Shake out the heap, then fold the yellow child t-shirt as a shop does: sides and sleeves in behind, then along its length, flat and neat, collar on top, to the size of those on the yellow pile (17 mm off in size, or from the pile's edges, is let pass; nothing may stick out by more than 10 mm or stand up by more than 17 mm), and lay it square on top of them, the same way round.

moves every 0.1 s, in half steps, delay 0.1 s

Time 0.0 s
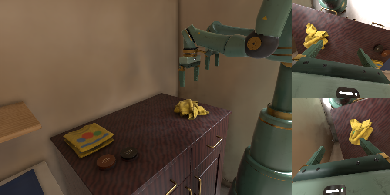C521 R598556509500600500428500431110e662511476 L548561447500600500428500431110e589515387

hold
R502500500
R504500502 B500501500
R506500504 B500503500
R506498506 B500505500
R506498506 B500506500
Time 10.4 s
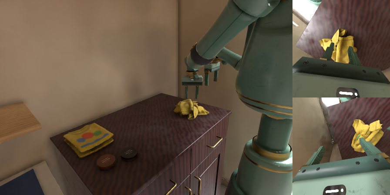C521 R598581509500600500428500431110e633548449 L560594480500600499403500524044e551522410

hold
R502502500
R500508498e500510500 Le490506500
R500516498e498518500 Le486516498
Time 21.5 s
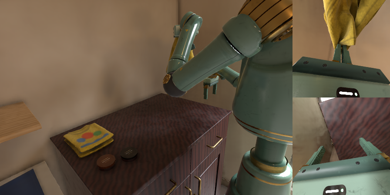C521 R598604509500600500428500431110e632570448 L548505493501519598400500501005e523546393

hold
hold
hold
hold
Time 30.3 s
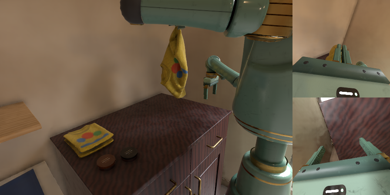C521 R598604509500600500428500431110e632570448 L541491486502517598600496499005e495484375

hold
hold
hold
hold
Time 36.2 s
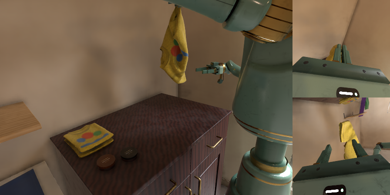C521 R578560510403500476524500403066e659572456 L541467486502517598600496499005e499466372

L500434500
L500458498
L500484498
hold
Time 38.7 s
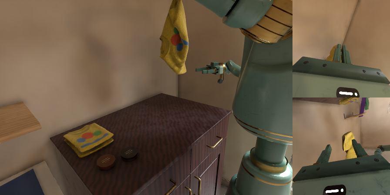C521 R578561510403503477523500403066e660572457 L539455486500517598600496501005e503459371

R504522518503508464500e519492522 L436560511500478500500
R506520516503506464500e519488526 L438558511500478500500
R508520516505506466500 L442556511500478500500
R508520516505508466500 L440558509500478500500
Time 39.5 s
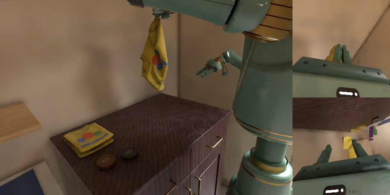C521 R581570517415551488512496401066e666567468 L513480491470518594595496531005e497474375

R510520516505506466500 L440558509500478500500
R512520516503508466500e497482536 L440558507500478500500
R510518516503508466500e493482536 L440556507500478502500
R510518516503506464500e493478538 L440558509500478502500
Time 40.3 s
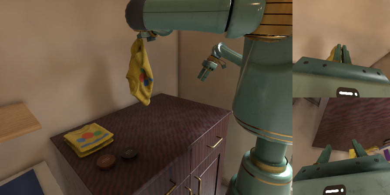C521 R585578524449586499500499400066e665559482 L488505495442518580581497559005e497490382

R512510514500504480500 L508556498498496498500
R512508514500504484500 L524556495496498496500
R512508512500504486500 L528556495
R512510512500504486500 L526558495496500498500
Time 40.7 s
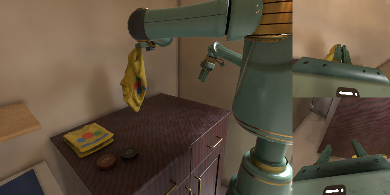C521 R587581527463593501496500400066e663555487 L486515495438519576577497563005e498497385

R510510514500504486500 L526558495496500496500
R510510512500506486500 L526556495496500496500
R512508512500506486500 L526558495
R512508512500504486500 L526556495496500498500e508526510
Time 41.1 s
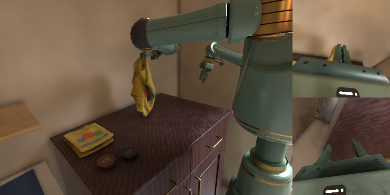C521 R590583530474596502492500400066e661553490 L492529495439523575577496564005e499504387

R510508512500504486500 L528556495496500496500e510522514
R506506510 L536554495494502494500
R504502508500502496500 L546552495492502494500
R504498506 L552550493490502494500
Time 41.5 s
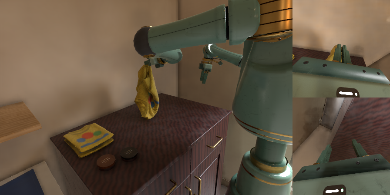C521 R592585533483598502490500401066e659551492 L498541494440527575577496563005e501509389

R504498506500500500500 L554548493490502492500
R502500506 L552550493490504492500
R502500504 L552550493490504492500
R502498504 L552550493490502492500
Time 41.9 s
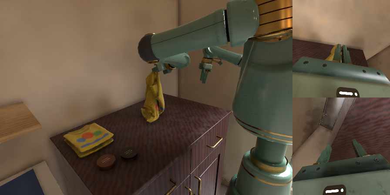C521 R592585534483599502489500401066e659551492 L508552493443535574578497562005e504514392

R504498506 L554548493490502492500
R502498506 L554548493490504494500
R502500506 L552550493490504494500
R502500504 L552550493492502492500
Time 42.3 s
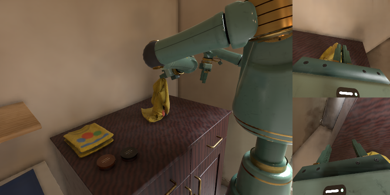C521 R593585535483599502489500401066e659550493 L519562492446544572580497561005e508520395

R502498504 L552548493492502492500
R502498506 L552548493490504492500e522520515
R502498506 L552548493490504492500e524518517
R502500506 L552550493490502492500e526522517
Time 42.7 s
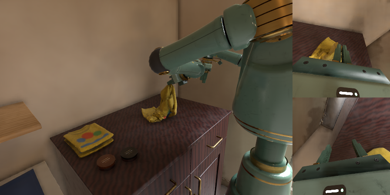C521 R593585537483599502489500401066e658550493 L530573490450551570581497559005e512525398

R502500506 L550546493490502494500
L532528495494502496500
R502498500 L512510498
hold
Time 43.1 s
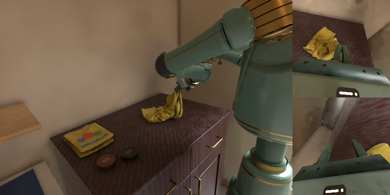C521 R594585538483599502489500401066e658550493 L539582489454557568581497558005e517530401

hold
L500498498
hold
hold
hold
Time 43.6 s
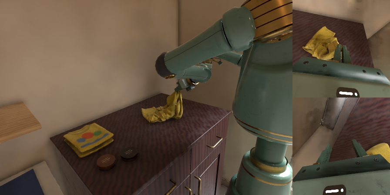C521 R594585538483599502489500401066e658550493 L539582489454557568582497558005e517530401

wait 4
L524514495494504496500
L546530493488506492500
L558540493486506492500
L558540491486506492500
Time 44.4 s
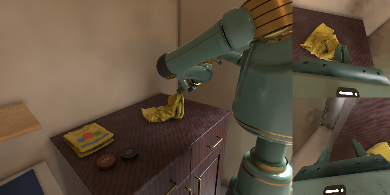C521 R594585538483599502489500401066e658550493 L544585489457561566583497556005e519531402

L556538491484508492500
L556538491484508490500
L556538491486506490500
L556536491486506492500
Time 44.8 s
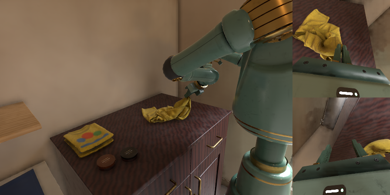C521 R594585538483599502489500401066e658550493 L556594487464571561585499552005e525534405

L558536491484508492500
L558536491484508490500
L556538489486506490500
L556538489486506490500
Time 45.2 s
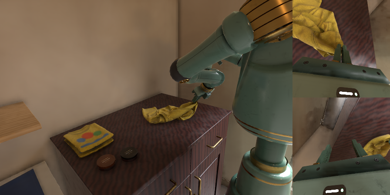C521 R594585538483599502489500401066e658550493 L567602486471579554588499548005e532537408

L556536491486508492500
L554534491486508492500
L534520493490504494500
hold
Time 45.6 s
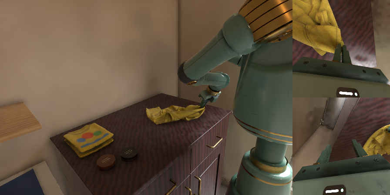C521 R594585538483599502489500401066e658550493 L579609484478586547590499544005e540540411

hold
hold
hold
hold
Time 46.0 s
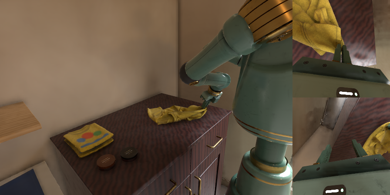C521 R594585538483599502489500401066e658550493 L580610483480587545590498544005e541540411

L504506500500500500539
L506512498
L504510498
hold
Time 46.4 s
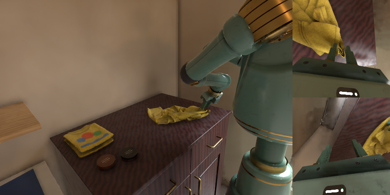C521 R594585538483599502489500401066e658550493 L581612483480587545590498544042e542541411

L500500500
hold
hold
L496478498
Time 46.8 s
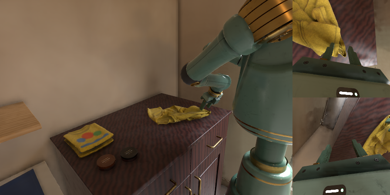C521 R594585538483599502489500401066e658550493 L581612483480587545590498544044e543541411

L492458498
L490450500
L492452500
L490450498e478472507
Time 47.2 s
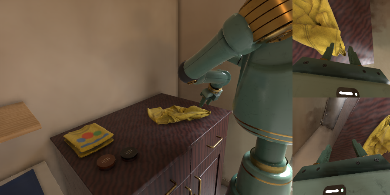C521 R594585538483599502489500401066e658550493 L580606483480587546590498543044e539539411

L486452496
L460456491504502502500
L432464484506504504500
L416468480508504504500
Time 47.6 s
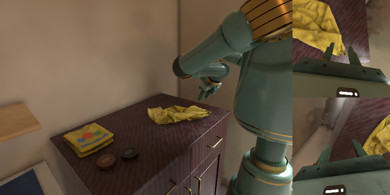C521 R594585538483598502489500401066e658550493 L576596482480586546590498543044e533533411

L414468480508504504500
L414468480506504504500
L416468480506504504500
L416468480508504504500
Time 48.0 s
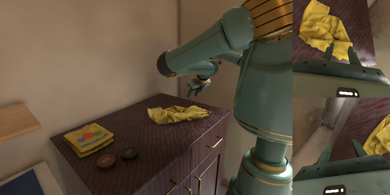C521 R594585538483598502489500401066e658550493 L558589478479583552592498540044e517528402

L415470478508504504500
L413468478506504504500
L416468480506504504500
L416468480508504504500
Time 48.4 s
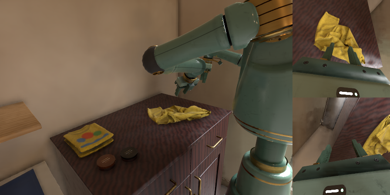C521 R594585538483598502489500401066e658550493 L540582474479580557593499537044e505522390

L416468480508504504500
L415468478506504504500
L420470480506504504500
L450480487504504502500
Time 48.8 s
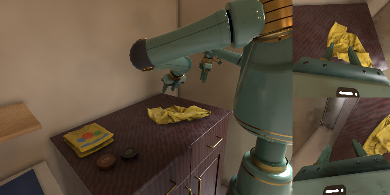C521 R594585538483598502489500401066e658550493 L522576469478576561594499534044e497516376

L482492494502502502500
hold
hold
hold
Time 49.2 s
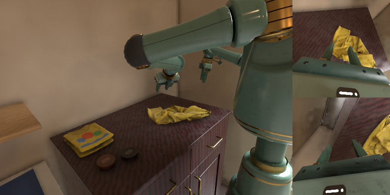C521 R594585538483599502489500401066e658550493 L516573468478574563595500532044e495514371

hold
R479504470500492498467
R461510441500484496500e478518485
R450514425500482496500e472522481
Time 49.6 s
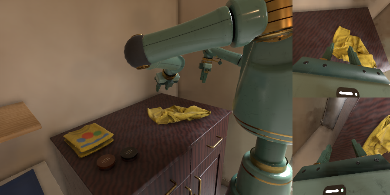C521 R592585536483599502491500400049e658550493 L516573468478574563595500533044e495514371

R450514425500482496500e470518481
R450514427500480494500e468514483
R452514429500480494500e466512483
R452514429500480496500e464512481
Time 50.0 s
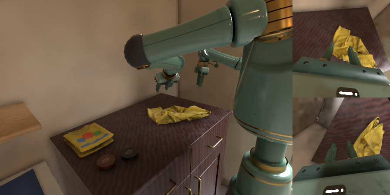C521 R582588520487599500505501400033e652554489 L516573468478574563595500533044e495514371

R450512427500480496500e461512479
R450512427500480496500e458512479
R450514427500480496500
R446522427500480494500
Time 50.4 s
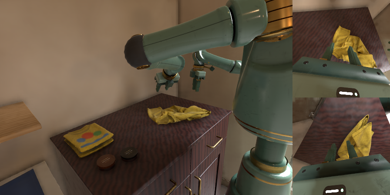C521 R572591505490600499519501402033e644557485 L516573468478574563595500533044e495514371

R442528427502476494500
R438530427502474494500
R438530429502474494500
R438530429504476492500
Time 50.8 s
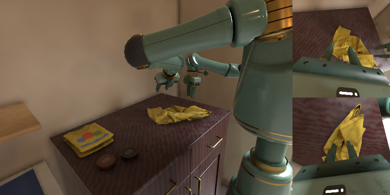C521 R560597490495600498536500407033e632558479 L516573468478574563595500533044e495514371

R442528433504476494500
R465516457
R488504484500494500500
hold
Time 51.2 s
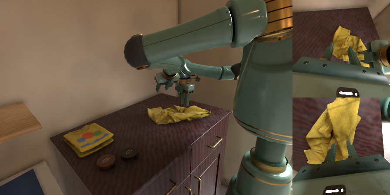C521 R549603478500600500550500413033e621557472 L516573467478574563595500533044e495514371

R502500500
hold
hold
hold
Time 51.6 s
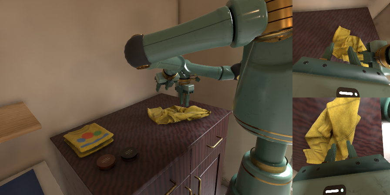C521 R549603477500600500550500414033e620557472 L516573468478574563595500533044e495514371

hold
hold
R500498498 L500498500
Re498510494 Le498500500
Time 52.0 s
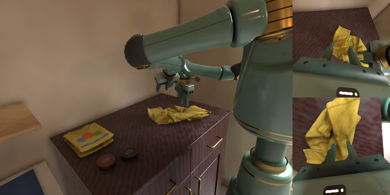C521 R549603477500600500550500413033e621557472 L516573468478574563595500533044e495514371

Re498518496 Le496504500
R502498500e498522502 Le496510500
Re496524506 L500496500e494512500
Re494530506 Le492514500
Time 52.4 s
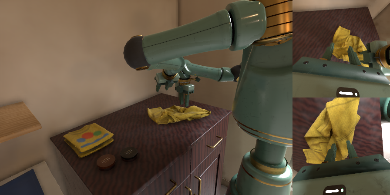C521 R549603477500600500550500413033e620560472 L516573468478574563595500533044e494515371

Re492534508 Le492516500
Re490534512 Le492518502
Re490532516 Le492518502
Re490528520 Le492518502
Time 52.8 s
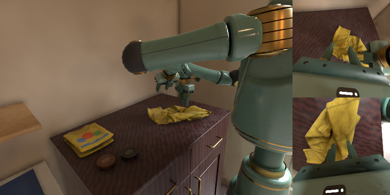C521 R549602477500600500550500413033e619566473 L516573468478574563595500533044e492518371

R500500500e493522522 Le494516502
Re493518524 Le494514502
R500500500e495514524 L502500502e494514502
Re497510522 Le496512502
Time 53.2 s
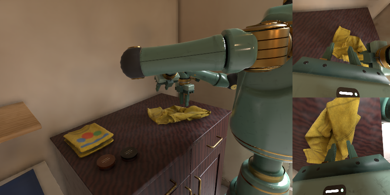C521 R549602477500600500550500413033e617572478 L516573468478574563595500533044e491522371

R500500500 L500502500
Re500502508 Le498504500
hold
hold
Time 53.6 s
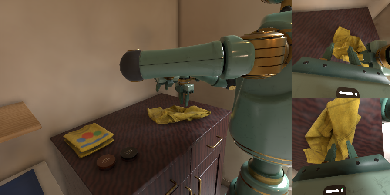C521 R549602477500600500550500413033e617573481 L516573468478574563595500533044e490523371

hold
hold
R500504498500500500503
R494526494500498500500e500510490
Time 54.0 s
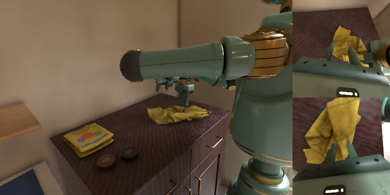C521 R549603477500600500550500413033e617573481 L516573468478574563595500533044e490524371

R486552488500496500497e500512486
R482564484500496500500e498512482
R482562486502496502500e497514478
R490548490
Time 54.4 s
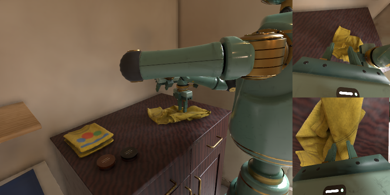C521 R546613475501600500552499414032e616575479 L516573468478574563595500533044e490524371

R496534496500498502500
R500526498 L502498500
R500522500
R500514500
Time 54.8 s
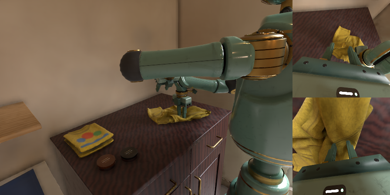C521 R545620475500600500553500415032e616577476 L516573468478574563595500533044e490524371

hold
hold
hold
R502500498500500500497
hold
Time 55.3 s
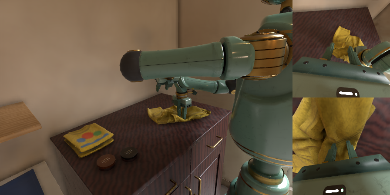C521 R545622475500600500553500415032e617577475 L516573468478574563595500533044e490524371

R500500500500500500497
hold
R500498500500500500497
hold
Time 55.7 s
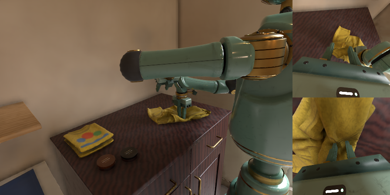C521 R545622475500600500553500415023e617577475 L516573468478574563595500533044e490524371

R502500500500500500497
hold
R500500500500500500497
hold
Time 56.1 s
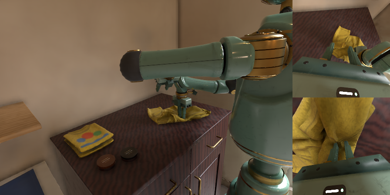C521 R545622475500600500553500415017e617577475 L516573468478574563595500533044e490524371

R500500498500500500497
hold
R502500498500500500497
hold
